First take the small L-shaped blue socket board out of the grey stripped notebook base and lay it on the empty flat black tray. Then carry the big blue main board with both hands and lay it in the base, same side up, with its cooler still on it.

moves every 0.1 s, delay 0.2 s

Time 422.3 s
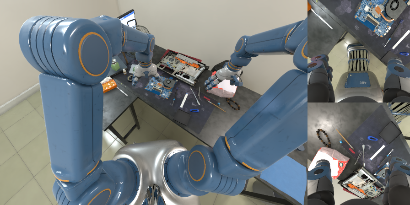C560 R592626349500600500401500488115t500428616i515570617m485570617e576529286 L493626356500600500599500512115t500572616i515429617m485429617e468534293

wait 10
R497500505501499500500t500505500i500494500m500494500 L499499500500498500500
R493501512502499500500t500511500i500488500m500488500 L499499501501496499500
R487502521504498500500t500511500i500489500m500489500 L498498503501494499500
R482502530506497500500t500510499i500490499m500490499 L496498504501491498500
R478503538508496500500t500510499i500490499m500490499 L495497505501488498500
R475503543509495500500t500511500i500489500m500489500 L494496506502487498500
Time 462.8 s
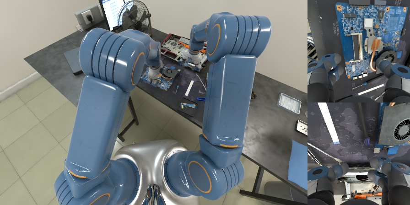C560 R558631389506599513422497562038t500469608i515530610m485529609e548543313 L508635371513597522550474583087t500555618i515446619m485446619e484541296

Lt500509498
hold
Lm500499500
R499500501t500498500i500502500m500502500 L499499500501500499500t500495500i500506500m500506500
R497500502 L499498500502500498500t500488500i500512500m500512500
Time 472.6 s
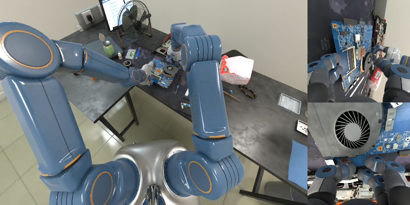C560 R538638405507599512425497567009t500483607i515520610m485508609e536560325 L499629372541558570530419550070t500547616i515454618m485454617e436541299

R515494509505500499500 L515493508507500496500m498506500
R522494514507500498500 L522494513507500496500
R526496517507500498500 L526495516507500496500i501502499
R530498519507500498500 L530496518507500495500m498506499
R532499520507500498500t500503498i500495498 L532498519507500495500
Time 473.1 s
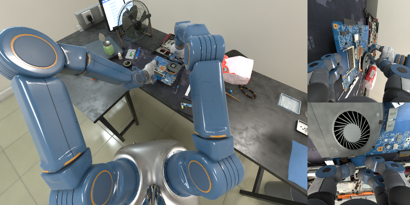C560 R546635410509598520425494566009t500483608i515520610m485508609e540561325 L506627376545547576524412540070t500547616i515455618m485454618e438547304

R532499521507500498500t500504497m500499499 L532500520507500496500e521520518
R532500521507500498500 L532500520508500496500i500500501e523520517
R532501521507499496500 L532499519508500496500
R531500521507499495500i501494497 L532499519507500496500i500499500
R529500520506500495500 L530501519504500497500
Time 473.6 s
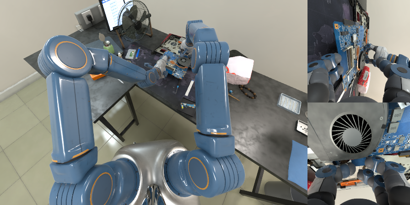C560 R564635422513594532425488566009t500483608i515521610m485507609e548570329 L523627386548533581518406528069t500547616i516456617m484455617e449557313

R527501518506500494500t500505497i501493496m500499499 L528501518502500498500
R523502515506499494500 L524502516i499499500m499505500
R518502512506499494500t500506496i500492496m500498499 L520502513501500499500
R514503510506499494500 L515503510
R510503508505499495500 L512503508501500499500
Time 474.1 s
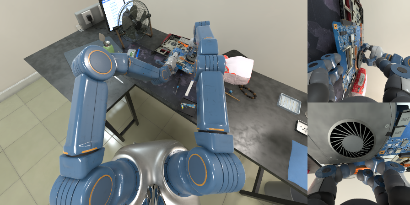C560 R578636431522588542424489564009t500482608i515520610m485506608e554585332 L538628396549528582515404524070t500547616i515455617m484454617e460566317

R507502506504500496500 L509502507
R506503505503500497500 L507501506500500500500
R504504503503499497500 L505500504
R502504503 L504500504
R501502502 L501500503500499500500
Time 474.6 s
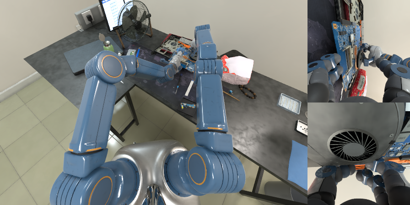C560 R584638435529583548422491562008t500482608i515520611m485505608e554587333 L544629399550528582515404524070t500547616i515454617m485454617e465570318

R500503501501500499500 L501500502i501500501
R500502501
hold
Li500501500m499506501
hold
